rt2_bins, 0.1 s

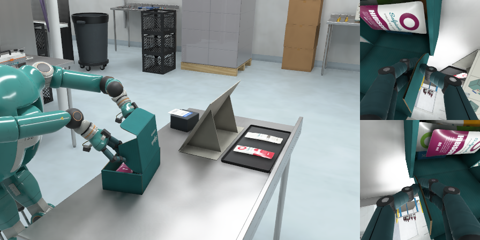R 617 -164 149, 63 30 -72, -19 96 23, 0, tips 0 -9 144, 12 5 146, -12 7 146. L 624 71 150, 66 -34 -67, 23 94 -26, 0, tips 0 6 144, 12 -9 146, -12 -8 147. Base. Camera 1084 -1325 797, -20 91 -37, 98 22 1

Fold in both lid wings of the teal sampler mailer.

0 125 130 125 130 121 117 255 128 128 128 128 128 128 128 128 128 125 128 122 127 115 127 255 128 128 128 128 128 128 128 128 128 128 128 128
